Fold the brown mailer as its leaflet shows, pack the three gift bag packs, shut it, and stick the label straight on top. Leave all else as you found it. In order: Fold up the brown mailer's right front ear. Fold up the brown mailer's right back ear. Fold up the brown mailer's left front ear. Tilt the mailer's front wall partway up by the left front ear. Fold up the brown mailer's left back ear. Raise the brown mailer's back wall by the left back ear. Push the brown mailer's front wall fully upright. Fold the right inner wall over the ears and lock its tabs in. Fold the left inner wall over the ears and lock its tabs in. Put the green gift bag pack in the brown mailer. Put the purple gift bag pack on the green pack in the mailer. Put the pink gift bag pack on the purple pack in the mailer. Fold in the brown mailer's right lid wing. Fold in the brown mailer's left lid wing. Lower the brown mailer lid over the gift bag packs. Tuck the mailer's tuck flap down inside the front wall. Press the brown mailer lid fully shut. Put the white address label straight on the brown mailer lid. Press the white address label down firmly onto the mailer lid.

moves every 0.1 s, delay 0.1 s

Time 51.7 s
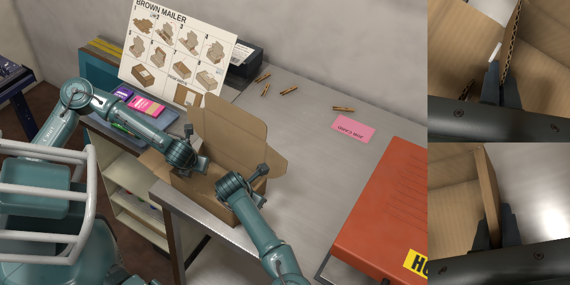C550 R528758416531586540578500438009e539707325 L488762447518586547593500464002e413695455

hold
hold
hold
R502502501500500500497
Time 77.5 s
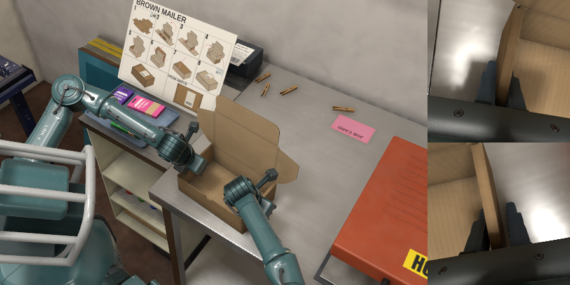C550 R535760411534588534577494437022e539709321 L491760446532586540578500437009e408694457

hold
hold
hold
hold
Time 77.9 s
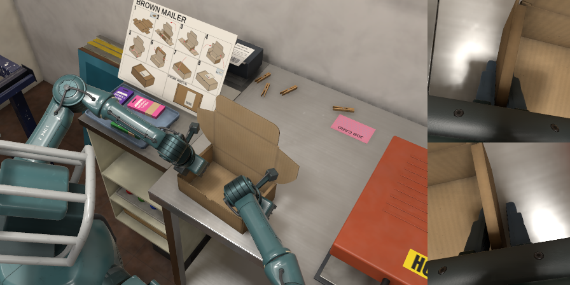C550 R535760411534588534577494437022e539709321 L491761446531587538577500437009e408695458

hold
L501523507503499502512
L502523507504500503500
L504522507504500503500
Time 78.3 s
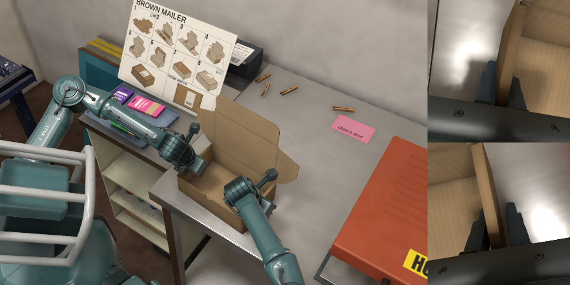C550 R535760411534588534577494437022e539709321 L491761446530587539577501437012e409695457

L505522507504500502500
L506521507504500501500
R501515501501501498500 L506518506503500501500
R499497500497502502500 L504499505497500504500
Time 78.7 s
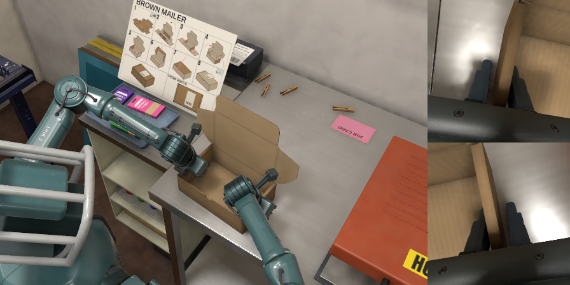C550 R535760411534588534577495437022e539709321 L490761446528587540577505436021e410695457

R498474499493503507503 L503477503490499506503e497493498
R497452500493503509500 L500455499487499507500e496487496
R494447497493503511500 L495447495487501507500e496487496
R498462497495508511500 L488459500489506507500e490492501
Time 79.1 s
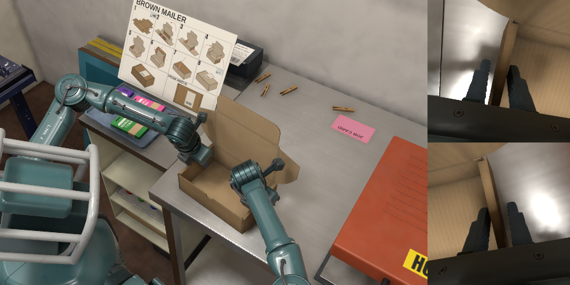C550 R534750410525594524576497435025e538704324 L491752447520594528576503436024e409693456

R503479498497513510497 L480475506492512506500e483497507
R505488497498516509500 L473487511496516504500e475501512
R505493496499517508497 L469496513498517503500e471504515
R506496496499518507500 L468501515499518503500e470507515
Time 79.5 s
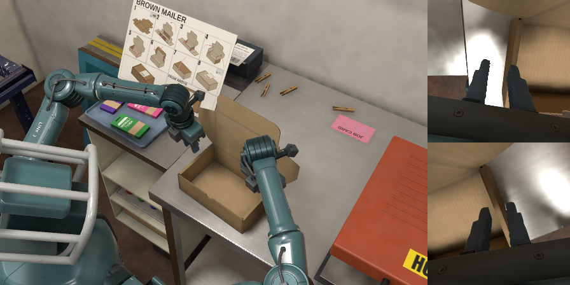C550 R534737409513598516564504424022e536699327 L483739448514598514565501424024e402691458

R507497497499518507500 L468502516500519503500e470508513
R507497497500518507500 L469502516500519503500e471509511
R507497496500518507497 L470501517500518504540e472509509
R506497496500518507500 L471501519500518504540e474509508
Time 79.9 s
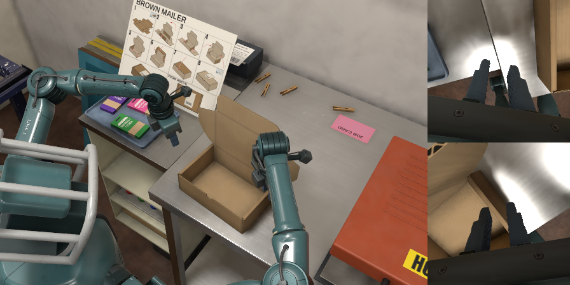C550 R537735407505599512541509409021e536699327 L469739455513599509542503409024e388694464

R507497497499518507500 L472502520499519503540e475509507
R507497497499518507500 L473502522499519503532
R506497496500517507497 L474501523500518503500
R506497496500517507500 L476500524500518503500
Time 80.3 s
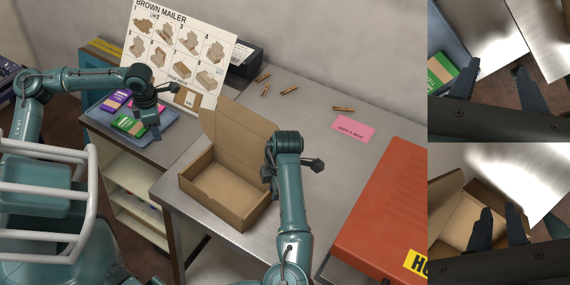C550 R540734406497599511514511402018e536698327 L457739464510599505515504401053e377698467

R507497496499518507500 L476501525500519503500
R507497497499518507500 L477501527500519503500
R506497497500517506497e499498497 L478501527500518503500
R507497496500517506500e499498496 L477500526500518503500e488504500
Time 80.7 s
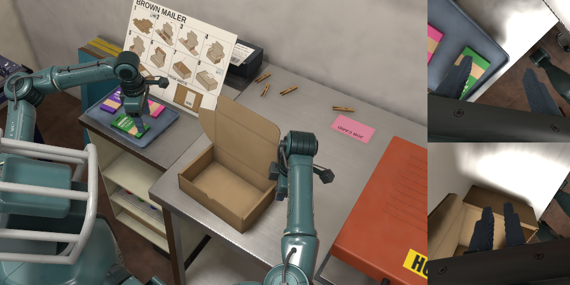C550 R542732404490599512487510401015e536699327 L446739475507600502488503401067e369702468

R507496496500518507500e500499497 L476501526500519503500e488503500
R508496497500518507500 L478503526500519503500e489505500
R508496498500518507500 L478510526500518503500e491508501
R510495499501517507500 L484525520500513503500e491512502
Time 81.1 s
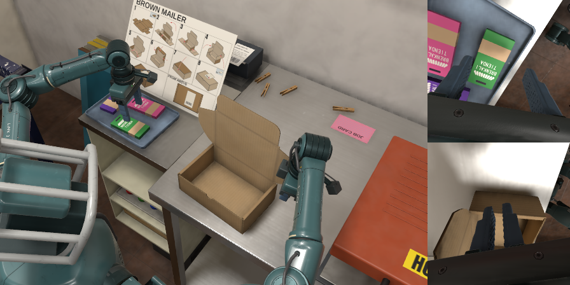C550 R545730403483597515460507409012e536699325 L436739486503600500461501408067e364705468

R511495499501516507503 L490537512500508502500e492515503
R508497499501510504500 L496528505
R502500500500503501496 L499510501
hold
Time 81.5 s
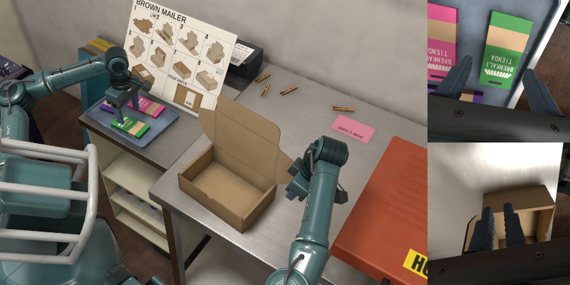C550 R549728402478595520441503419015e536699324 L432751492500600500448500414067e361710469

R500501500500500500500
hold
hold
hold
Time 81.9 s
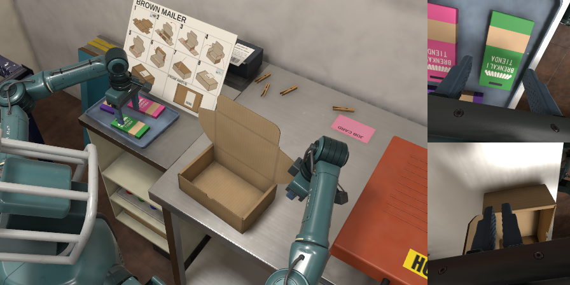C550 R549728402478595521441504420010e536699324 L432751492500600500449500414067e361710469

R500500500
hold
R499499498 L499500499
hold
L499499499
hold
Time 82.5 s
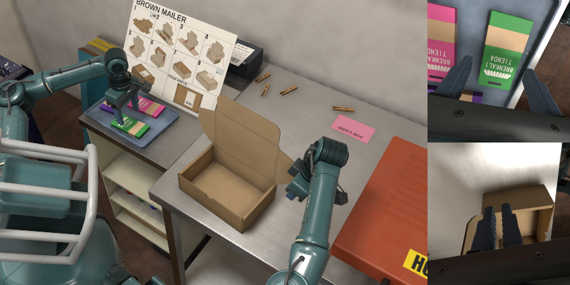C550 R549728402478595521441504420010e536699323 L431751492500600500449500414067e361710469

hold
R514495505504505502500 L500515500
R528489512508509503500 L500528499500501500500
R534490525510507503500 L501530499
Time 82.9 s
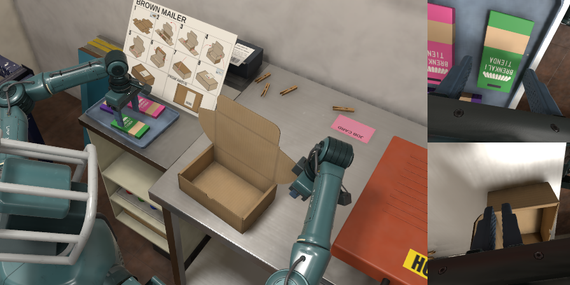C550 R553726403477594525437506423010e536699324 L431755492500600500448500414067e360711469

R528493536509502501500 L501522500500500500487
R506497541505500501500 L500512500
R484499539501500501500
R484500524500500501500 L499500500
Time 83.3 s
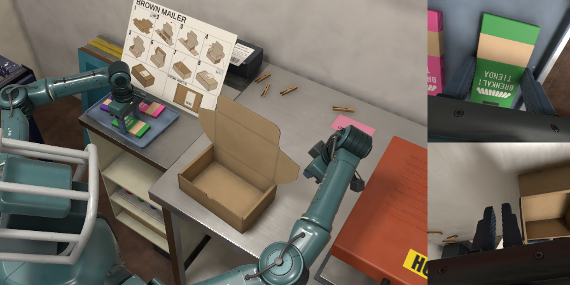C550 R560724418475590535434511426010e535700338 L431762491500600500448500414057e359715470

R494500509
hold
R500500500
hold
hold
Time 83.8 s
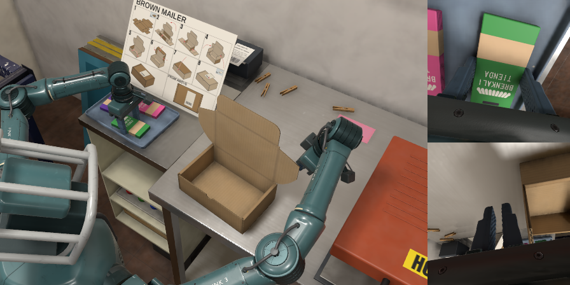C550 R557724422474590535433510426010e533699343 L431762491500600500448500414057e359715470

L500478500
L501455499e505481497
L506447494
L511453487500501500500
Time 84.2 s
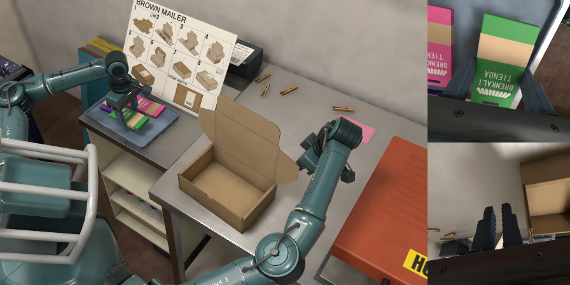C550 R557724422474590535433510426010e533699343 L432750491500600500448500414057e360711469

L521468476500502500500
L529482466500502500500
L534493461500503500500e526487498
L535499461500503500500
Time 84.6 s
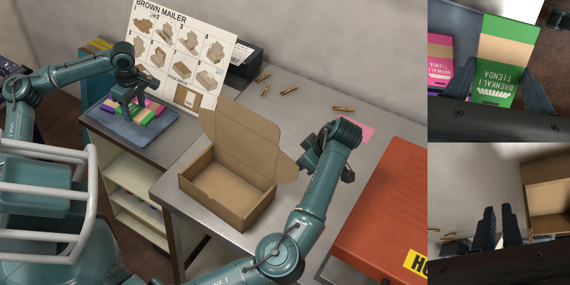C550 R557724422474590535433510426010e533699342 L442738479500600500446500416057e368704469

L535502460500502500500
L536502461500502500500
L537501463500503500500e536492494
L539501464e538491491
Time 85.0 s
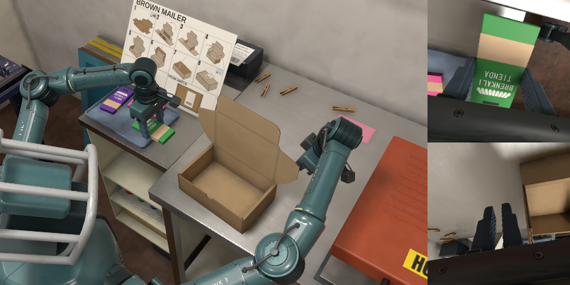C550 R557724422474590535433510426010e533699343 L457739462500600501443500418057e382700467

L540500465500502500500e540492488
L541500466500503500500e542494485
L542500468500503499500e543495482
L543500468500503499500e543497479
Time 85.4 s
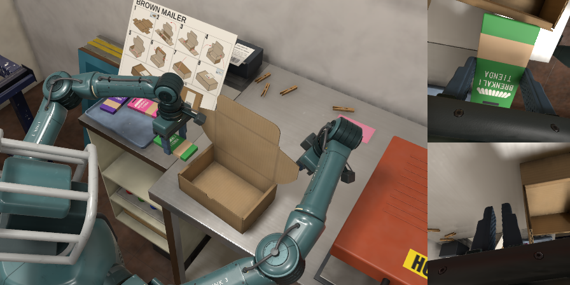C550 R557724422474590535433510426010e533699342 L475739447499600501440500420057e399697462

L543500468e543499476
L543500468500502500500e543500472
L542500469500503500500e541501468
L541503470500503499500e539504467
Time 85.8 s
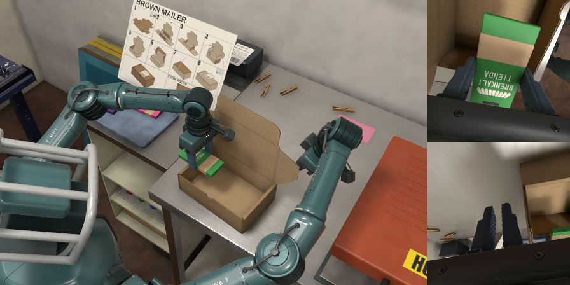C550 R557724422475590535433510426010e533699342 L493739433499600500437500422057e419696452

L531518479e528511478
L520535490500501499500e517517492
L511547500e508523504
L505549503e504522508
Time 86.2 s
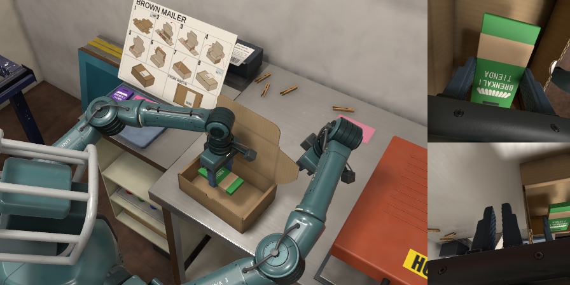C550 R557724422474590535433510426010e533700342 L505749426500600500435500424057e431700442

L502537502500500500500
L500522501500500500515
L500510500
hold
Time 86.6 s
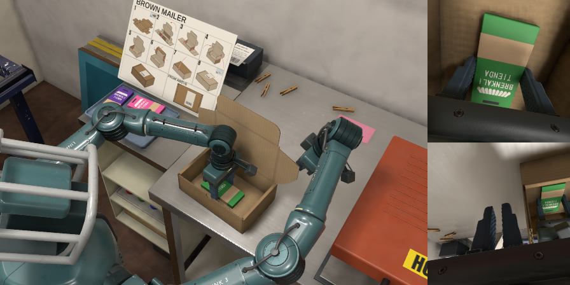C550 R557724422474590535433510426010e533699342 L506763426500600500435500424063e433708444

hold
hold
hold
L498477498
L497454497
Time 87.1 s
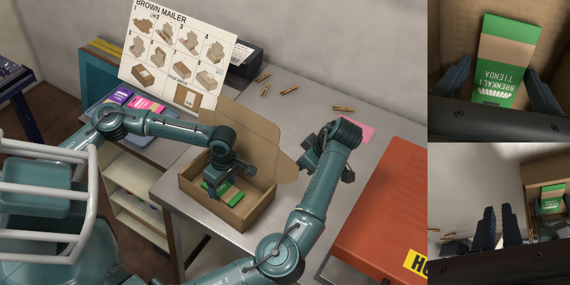C550 R557724422474590535433510426010e533699342 L506762426500600500435500424072e433708445

L496445497e496473490
L492450500500498500500
L480467511500491500500
L468485523500484500500
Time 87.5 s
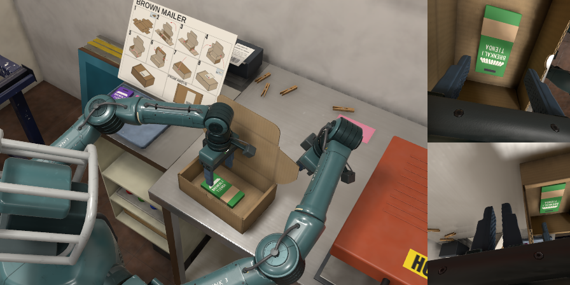C550 R557724422474590535433510426010e533700343 L503741426500600500437500422072e431698442

L461496529500481500500e462493531
L460500530499481501500e459494529
L460500529499481501500
L461501529500481500500
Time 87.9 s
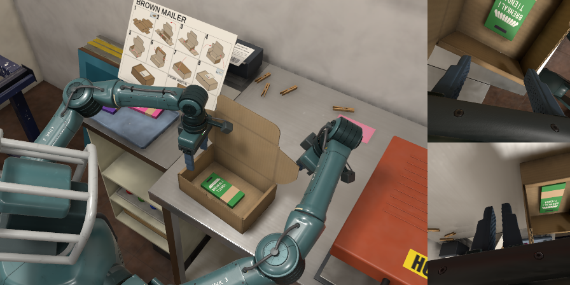C550 R557724422474590535433510426010e533699342 L487739438500600500461500408072e415695453

L460501530500481500500
L461500529500481501500e460499515
L462499530500481501500e461499512
L463500531500481501493e462502510
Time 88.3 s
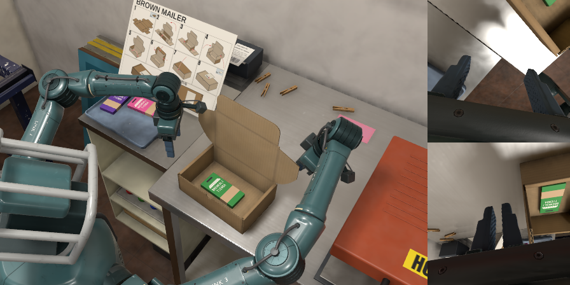C550 R557724422474590535433510426010e534699342 L469739451500600501489501401072e397695462

L464500534499481500500e463504509
L467500535499481500500e466504506
L468500537500481500500
L469501538500481501500
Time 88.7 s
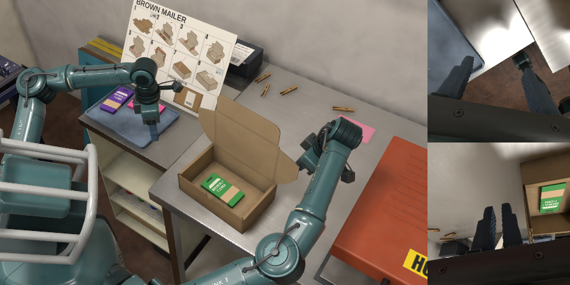C550 R557724422474590535433510426010e534699342 L454739466501600500518500402065e381696466

L470500539500481501500
L470500539500481500500
L470500539500481500500e479504500
L470500539500481501500e482502499
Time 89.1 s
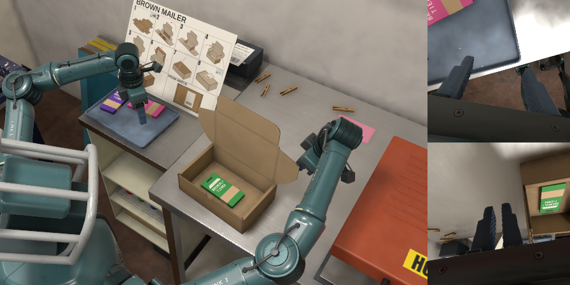C550 R557724422474590535433510426010e533699342 L441739483500600500545499411065e370700467

L471500539501481501500e485503499
L471500539501481500500e487505500
L470500539500481500500e490505500
L470501539500480500500e493504500
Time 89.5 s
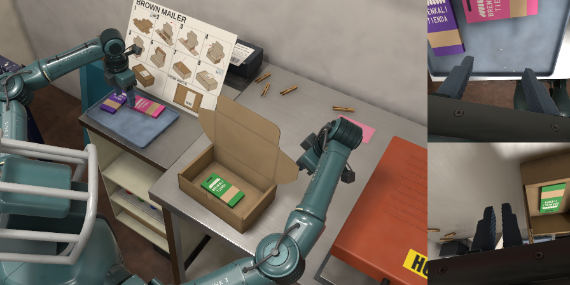C550 R557724422474590535433510426010e534699342 L428739500500600500569500427065e363701467

L471503539500481500500e496504500
L472508538500482500500e498505501
L479524528500487501500
L488537515501493501500
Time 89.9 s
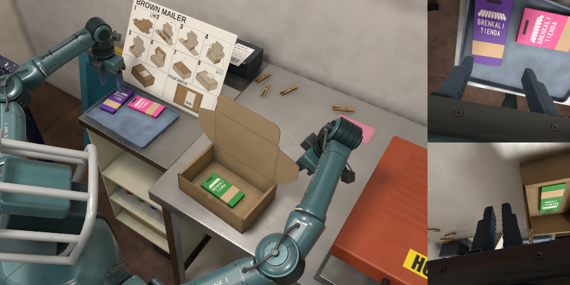C550 R557724422474590535433510426010e533699342 L416741516500600499586499449065e361703467

L495528506501497500500
hold
hold
hold
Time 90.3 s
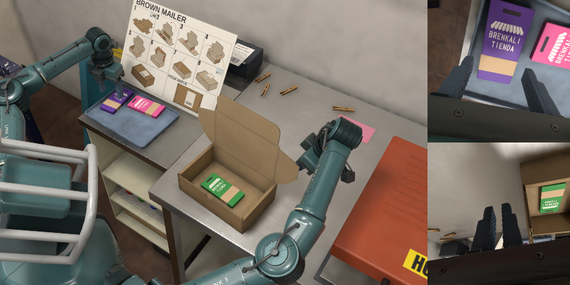C550 R557724422474590535433510426010e533699343 L414751518500600500588500453065e359708468

hold
hold
L501514500
L502528500
L501530500
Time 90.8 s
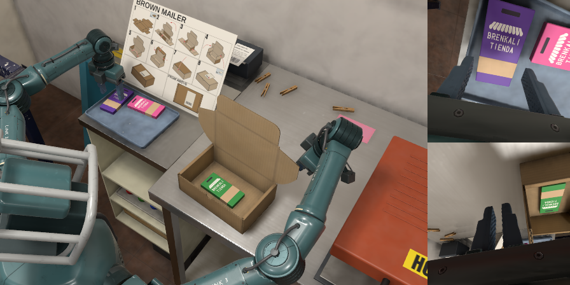C550 R557724422474590535433510426010e533699343 L414755518500600500588500452065e359708468

L500521500
L500511500
hold
hold
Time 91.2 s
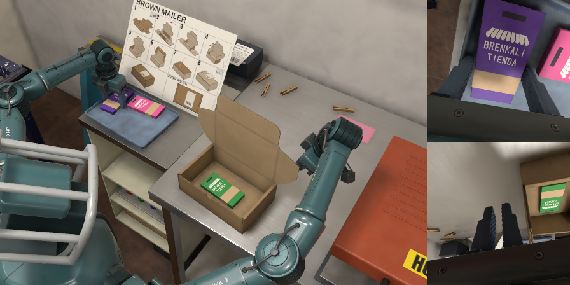C550 R557724422474590535433510426010e533699342 L414762518500600500588500452065e357712469

L500500500500500500489
hold
hold
hold
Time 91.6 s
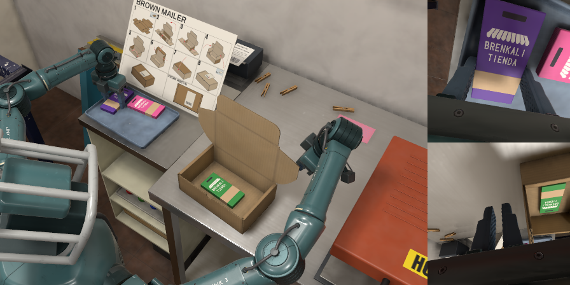C550 R557724422474590535433510426010e533699342 L414762518500600500588500452057e357712469

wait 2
L500477500e503488498
L501454499500501500500e507480497
L506446492500504500500e509479496
L511453485500507500500e509481496
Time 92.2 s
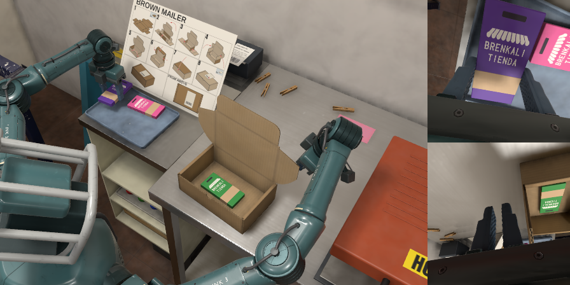C550 R557724422474590535433510426010e533699342 L415750518500600500587500451056e359708468

L519467475500512500500
L526481465500517500500
L529494462500519500500
L530499461500520500500
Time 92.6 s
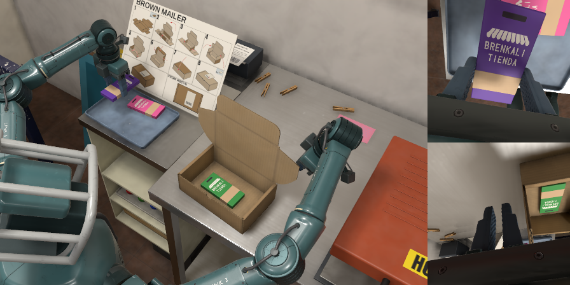C550 R557724422474590535433510426010e533699343 L424738506500600501576500435056e362702467

L530501461500520500500e508494499
L529501461500519500500
L530501460499519500500
L530501460499520500500
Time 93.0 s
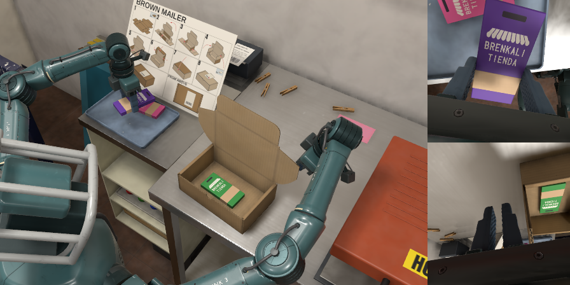C550 R557724422474590535433510426010e533699343 L436738489500600501554501416056e365700467

L530501461500520500500
L529501461500519500500e522492498
L529501462500519500500e524491497
L530500462500519500500e527493496
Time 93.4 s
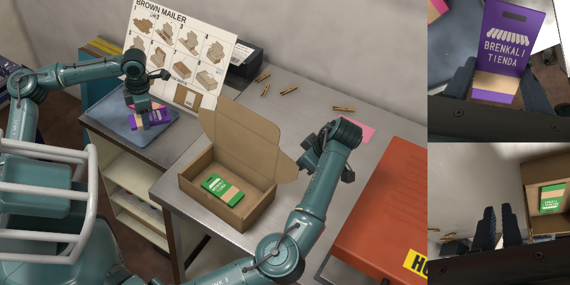C550 R557724422474590535433510426010e533699342 L449739472500600500527501404056e374698467

L532500464499519500500e531494495
L534500465499519500500
L535500467500519499500
L537500469500519499500
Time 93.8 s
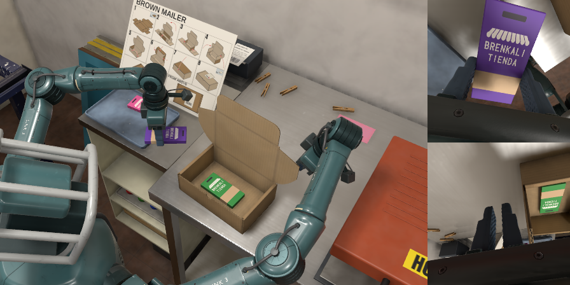C550 R557724422474590535433510426010e533699342 L463739456499600500498500400056e387695465

L538500471500519500500
L539500471500519500500e540499484
L540500471500520499500e540498480
L540500472500520499500e540500478
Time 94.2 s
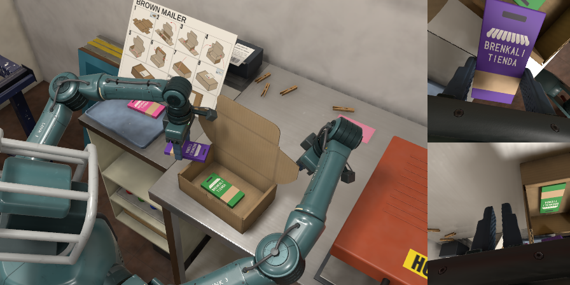C550 R557724422475590535433510426010e533699342 L480739443499600500469500405056e405695459

L539500472500519499500e539503476
L538502473501518499500e538504474
L535511476501516500500e533510476
L529522482500513500500e527514482
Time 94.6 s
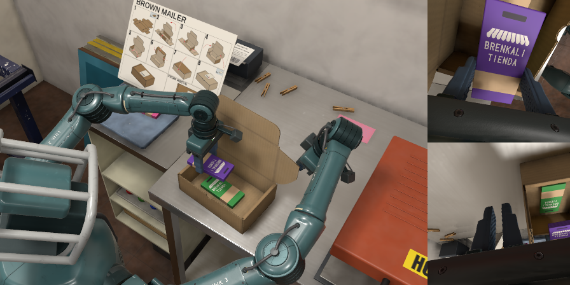C550 R557724422475590535433510426010e533699343 L497740431500600500443500418056e422696449

L518537494500508499500e514519496
L509546502e504521506
L502539503
L500523501500499500515
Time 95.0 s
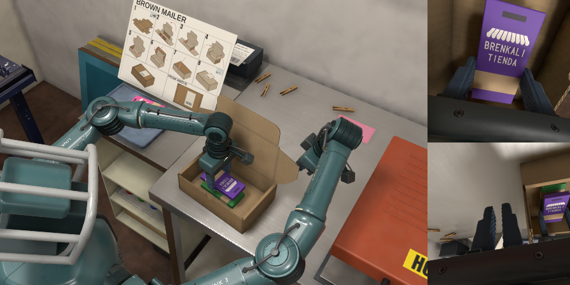C550 R557724422474590535433510426010e534699342 L504756429500600500435500424056e430703445

L500510500
hold
hold
hold
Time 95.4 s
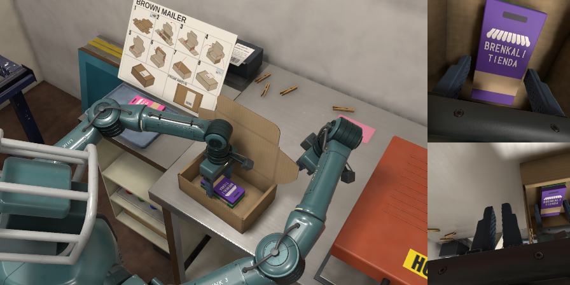C550 R557724422474590535433510426010e533699342 L504760429500600500436500423071e430706446

hold
L498477499
L496456498
L491449500e494474494
L485458505
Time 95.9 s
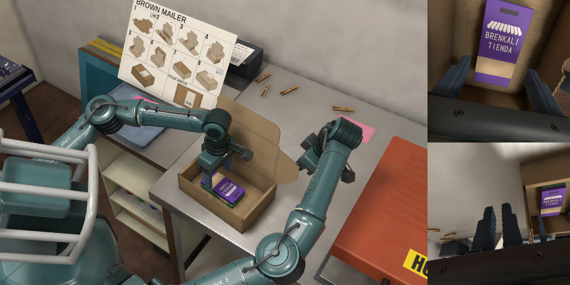C550 R557724422474590535433510426010e533699342 L503748428500600500436500423071e430702445

L473475517500498500500
L462492526
L457500531499497500500e457498531
L457501531499497500500e457499527
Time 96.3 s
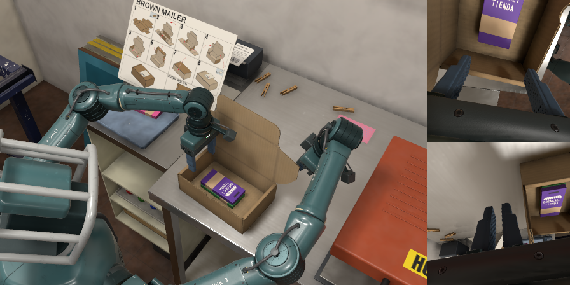C550 R557724422474590535433510426010e534699342 L490739437501600500438501422071e419696452

L457500531500497501500e457501524
L457500532500497501500e457503521
L459500533500497501500e458505517
L462500535500498500494e461506513
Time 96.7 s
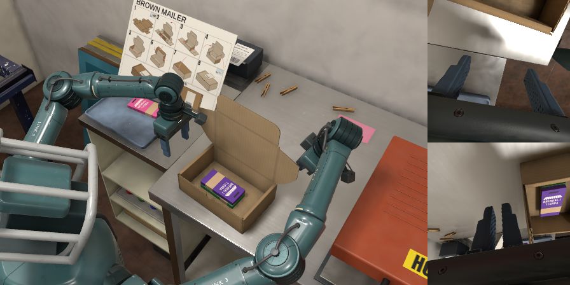C550 R557724422474590535433510426010e534699342 L471739450500600500442500419071e400697462

L466500540500498500500e465506510
L471500543500497501500
L477500547500497501500
L481501549500497500500
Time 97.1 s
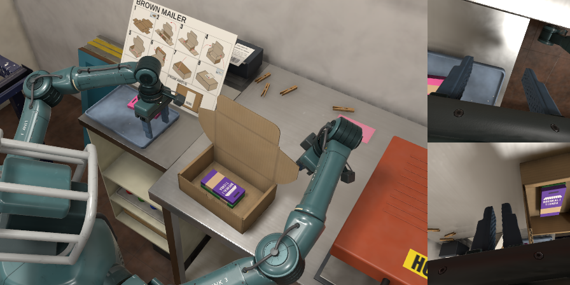C550 R557724422474590535433510426010e533699342 L457738468500600500445500417065e384700467

R500500500 L482501551500497500500
L483500550501497500500e494502501
L484500550501498500500e499501501
L485500550501498500500e503502501
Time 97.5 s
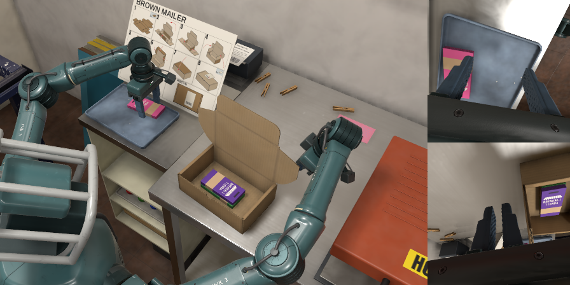C550 R557724422474590535433510426010e533699342 L449739490500600500448500414065e379703468

L484503550501497500500e509503502
L485508547501497500500e510505501
L490524533e504511503
L495537518501499500500
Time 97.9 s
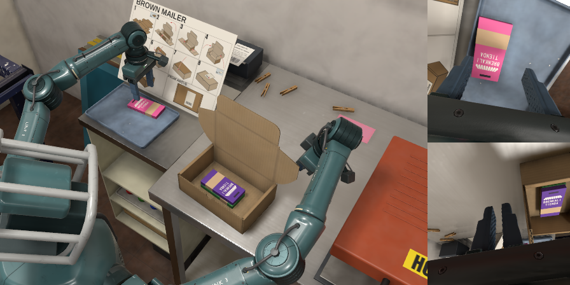C550 R557724422474590535433510426010e534699342 L443741510500600500452500412065e382704469

L498528508
hold
L502500499500500500500
hold
